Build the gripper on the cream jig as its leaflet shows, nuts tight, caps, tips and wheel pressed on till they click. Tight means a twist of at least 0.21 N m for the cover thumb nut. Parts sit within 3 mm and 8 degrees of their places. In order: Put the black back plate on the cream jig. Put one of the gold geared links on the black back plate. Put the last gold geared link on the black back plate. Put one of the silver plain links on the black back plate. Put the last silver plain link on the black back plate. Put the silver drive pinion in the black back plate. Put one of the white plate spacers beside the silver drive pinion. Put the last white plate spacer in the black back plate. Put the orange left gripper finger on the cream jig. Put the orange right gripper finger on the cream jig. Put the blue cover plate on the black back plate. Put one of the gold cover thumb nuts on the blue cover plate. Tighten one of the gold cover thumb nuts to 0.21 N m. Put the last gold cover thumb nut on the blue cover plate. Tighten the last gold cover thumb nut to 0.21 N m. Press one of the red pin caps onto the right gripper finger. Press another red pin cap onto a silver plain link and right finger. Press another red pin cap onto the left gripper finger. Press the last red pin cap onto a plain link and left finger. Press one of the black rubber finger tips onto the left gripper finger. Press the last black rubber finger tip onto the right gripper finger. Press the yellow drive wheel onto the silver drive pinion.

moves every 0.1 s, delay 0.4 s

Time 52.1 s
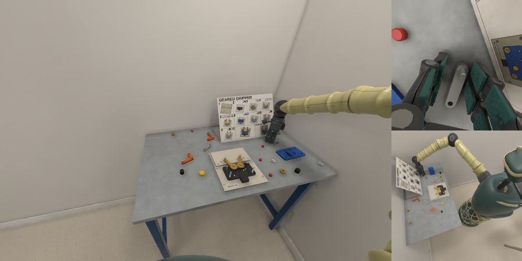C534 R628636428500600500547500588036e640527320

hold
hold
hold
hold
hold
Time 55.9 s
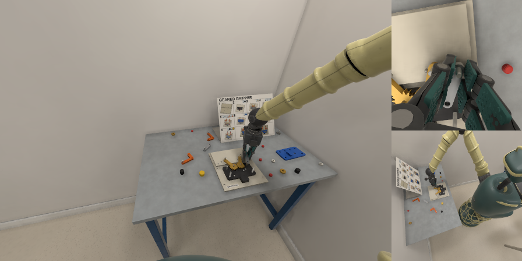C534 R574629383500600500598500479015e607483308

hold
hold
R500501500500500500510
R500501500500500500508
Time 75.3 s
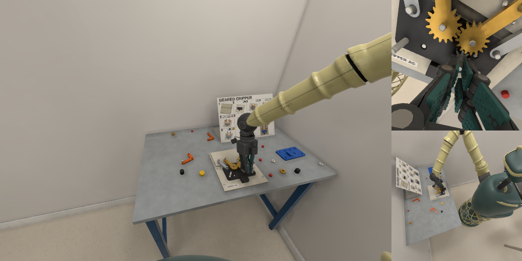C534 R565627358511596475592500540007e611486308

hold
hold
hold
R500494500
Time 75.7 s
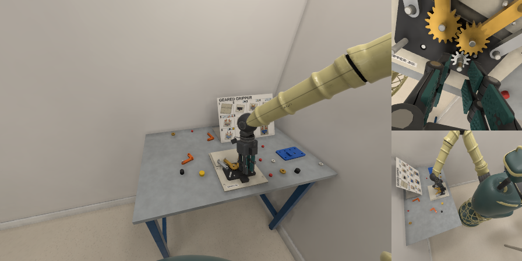C534 R565628358511596475592500540036e611486308

R500484500
R503479501500502500500
R509479504500507500500
R519484510502514501500
R531491516506523502500e518497480
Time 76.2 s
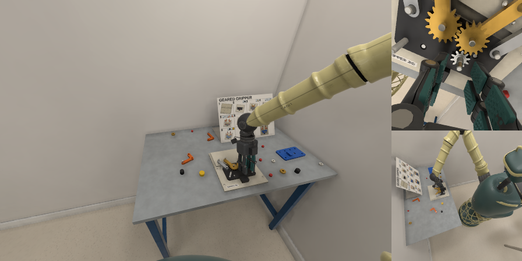C534 R565627358511596475592500540036e611485307

R539497519509528501500
R542502519510530500500
R541507520511531499500
R541511520512531498500e498493492
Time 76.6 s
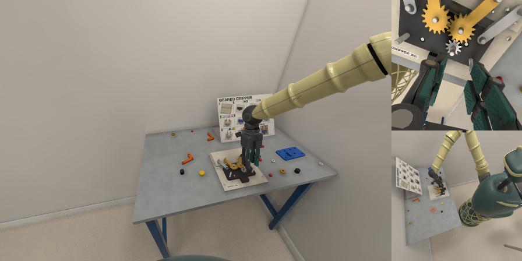C534 R570618361508596475595500530036e616483300

R540514520510530497500
R539515520507530496500
R536516519504528497500e503509510
R533515517502524498500e509514510
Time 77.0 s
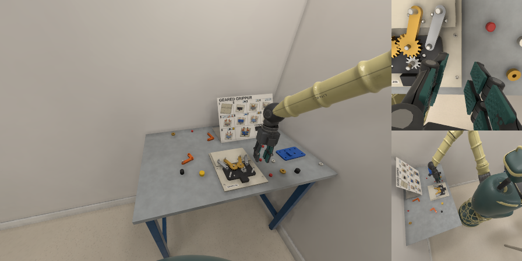C534 R587619369498599488599500485036e623482293

R527512514501519499500e506512510
R517508509500514499500e505509508
R508504505500508499500
R503502502
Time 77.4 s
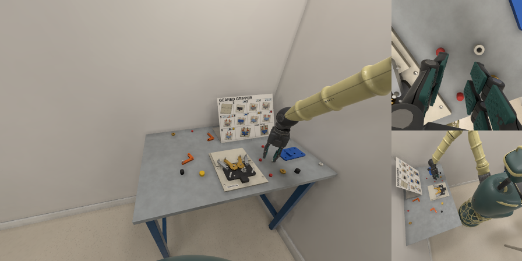C534 R604625378499600499583500444036e622483295

hold
hold
hold
hold
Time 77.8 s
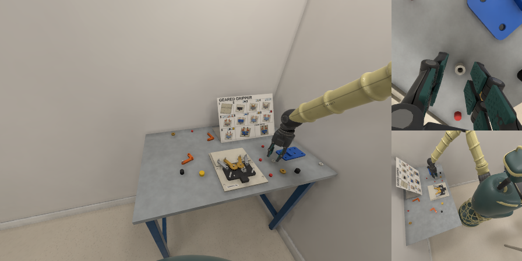C534 R613629383500600500568500427036e625487298

R500503495
R500507491
R499509493
R499509498
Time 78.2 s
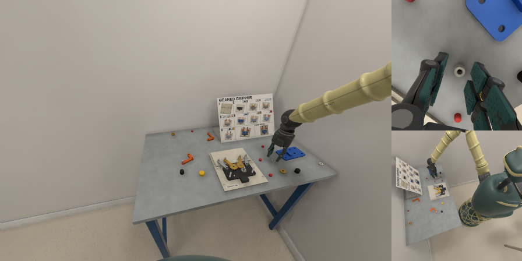C534 R613629383500600500568500427036e625487298

R499510500
R500510500
R500508500
R499506500
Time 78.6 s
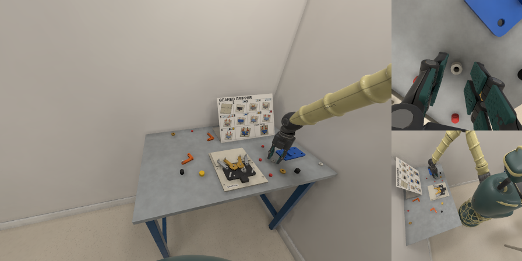C534 R613632381500600500568500427036e625487298

R499503500
hold
hold
R499500500500500500464
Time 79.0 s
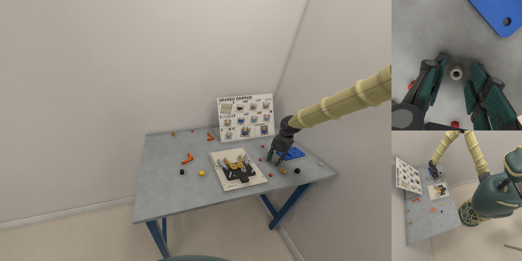C534 R613636381500600500568500427036e625489301

R499500500
hold
hold
R500499499
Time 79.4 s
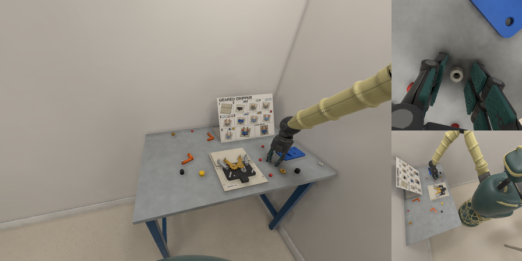C534 R613637381500600500568500427036e625490301

R500496500
R499492499500501500500
R494485497500504500500
R487480493500509500500
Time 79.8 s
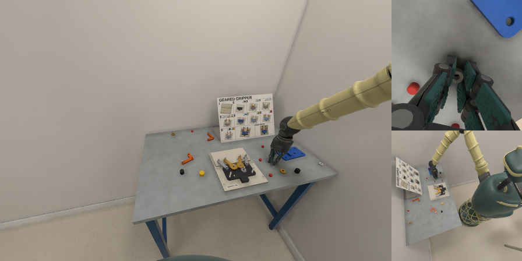C534 R613637381500600500568500427013e625490301

R477476488500518500500e487481486
R468476483500525500500e487480483
R463478480499529500500e482479484
R460481478499531500500e483481485
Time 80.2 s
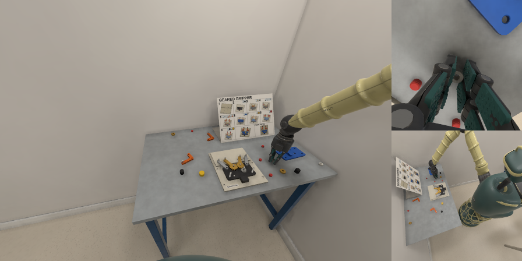C534 R612634380500600500566500425013e624488299

R458485478499532500500e488485486
R459488478500532501500e489487489
R463497480500530501500e484490496
R468506483499525501500e483494504
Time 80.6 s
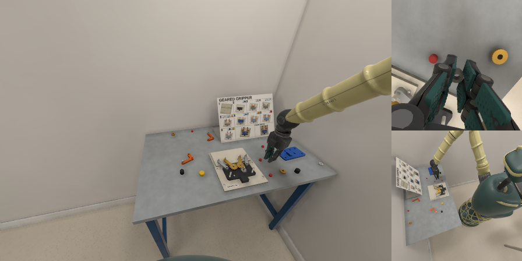C534 R600624373500600501537500407013e617478293

R475509488499518501500e485497507
R485506492500512500500e487497505
R493503496500506500500e493499503
Re499500501
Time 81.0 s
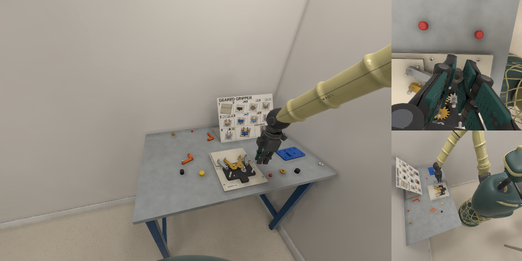C534 R582619364500600501490501400013e610472288

hold
hold
R500501500
R501503500
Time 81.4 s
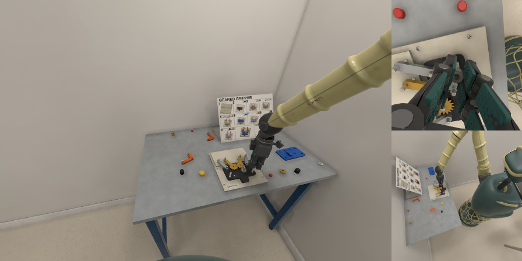C534 R575622359500600500471500404013e604470290

R501505500
R500507500
R499509500
R500511500
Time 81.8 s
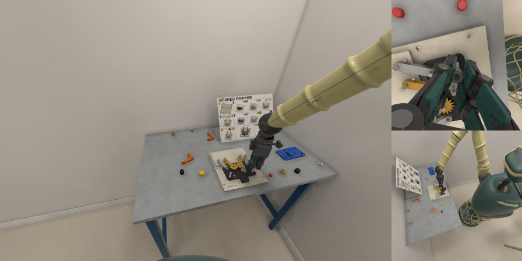C534 R575622360500600500471500404013e604471291

R500513500
R500512500
R500512500
R500511500
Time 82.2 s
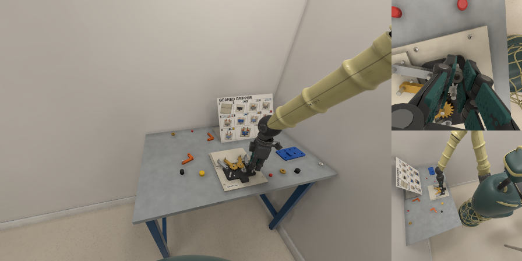C534 R575625360500600500471500404013e604472293

R500507500
hold
hold
R500500500500500500521
